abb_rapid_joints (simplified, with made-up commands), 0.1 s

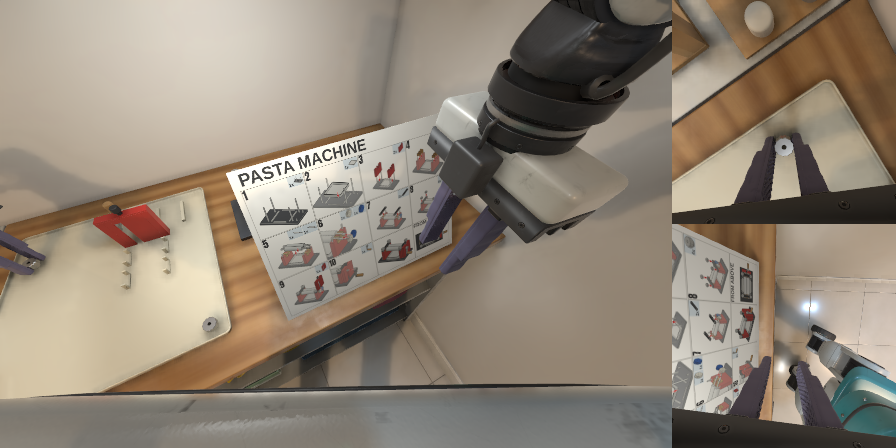R joints 126 42 -98 128 -59 87 155, 301 -140 230, 0 0 -100, -95 -32 0, 37. L joints 74 75 -84 49 93 -80 63, 403 683 20, 0 0 -100, 100 -1 0, 24. Torso joints 390. Base. Camera 144 -1 491, 61 -1 -80, -2 -100 0
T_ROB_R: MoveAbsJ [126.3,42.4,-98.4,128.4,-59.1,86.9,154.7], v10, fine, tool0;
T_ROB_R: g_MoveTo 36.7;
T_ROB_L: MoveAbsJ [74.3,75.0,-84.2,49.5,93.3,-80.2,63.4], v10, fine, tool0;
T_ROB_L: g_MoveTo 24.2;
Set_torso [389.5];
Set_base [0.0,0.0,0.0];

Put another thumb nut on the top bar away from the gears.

T_ROB_R: MoveAbsJ [126.3,42.5,-98.4,128.4,-59.1,86.9,154.7], v10, fine, tool0;
T_ROB_L: MoveAbsJ [77.3,76.3,-82.8,51.7,91.0,-84.1,64.6], v150, fine, tool0;
T_ROB_L: g_MoveTo 1.2;
Set_base [0.0,0.1,0.0];
